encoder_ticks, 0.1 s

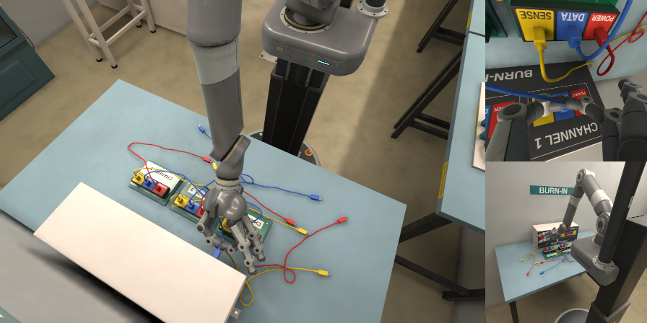R joints 15 56 12 117 -9 -41 -68, 676 36 115, 68 23 -70, -6 96 26, 0, tips 0 -12 156, 30 102 173, 0 7 158, -30 102 173. Torso joints 969. Base. Camera 778 136 839, -44 -20 -87, -43 90 1
2216,2687,2182,3385,1940,1580,1276,0,0,-12,156,30,102,173,0,7,158,-30,102,173,969,0,0,2048

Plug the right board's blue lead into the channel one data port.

2217,2687,2183,3382,1936,1585,1277,18,0,-23,159,30,123,158,0,21,161,-30,122,160,969,0,0,2048
